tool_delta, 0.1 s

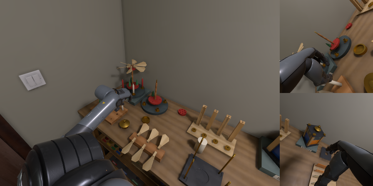R 554 321 0, 0 100 0, 81 0 59, 96, tips 17 -13 122, 29 106 123, 6 107 125, -18 107 121. L -91 518 620, -5 92 39, -74 23 -63, 14, tips 17 -25 123, 25 -68 125, 6 -44 75, -13 -40 66. Base. Head 54 36. Camera 1470, 0 59 81, 100 0 0

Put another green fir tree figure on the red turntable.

R500500500500500500500t500500500 L480537508506488512501t500501500i500500500m500500500r500500500 B500500500 E500500
